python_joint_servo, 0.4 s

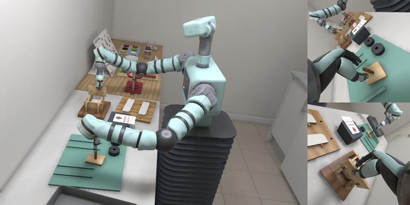R joints 65 26 -17 66 114 -127 -17, 574 -138 999, 5 -12 -99, -8 99 -13, 2, tips 14 32 105, 18 47 104, 1 44 102. L joints 51 63 -33 71 142 -106 -45, 513 349 957, 0 -1 -100, 0 100 -1, 35, tips 13 -15 105, 17 -63 105, 3 -63 105. Torso joints 268. Base. Camera 376 1251 1710, -8 -87 -48, -99 2 13
right.servo_j([1.135, 0.459, -0.295, 1.155, 1.992, -2.221, -0.291])
right.gripper.move(0.002)
right.move_thumb(0.014, 0.032, 0.105)
right.move_index(0.018, 0.047, 0.104)
right.move_middle(0.001, 0.044, 0.102)
left.servo_j([0.888, 1.107, -0.581, 1.234, 2.486, -1.849, -0.785])
left.gripper.move(0.035)
left.move_thumb(0.013, -0.015, 0.105)
left.move_index(0.017, -0.063, 0.105)
left.move_middle(0.003, -0.063, 0.105)
torso.move(0.268)
base.move(0.000, 0.000, 0.000)

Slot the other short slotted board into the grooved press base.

right.servo_j([1.116, 0.450, -0.292, 1.154, 1.964, -2.203, -0.315])
right.gripper.move(0.001)
right.move_thumb(0.015, 0.056, 0.094)
right.move_index(0.017, 0.034, 0.098)
right.move_middle(0.004, 0.035, 0.097)
left.servo_j([0.878, 1.098, -0.580, 1.229, 2.474, -1.839, -0.798])
left.gripper.move(0.023)
left.move_thumb(0.014, -0.029, 0.103)
left.move_index(0.017, -0.055, 0.104)
left.move_middle(0.003, -0.058, 0.104)
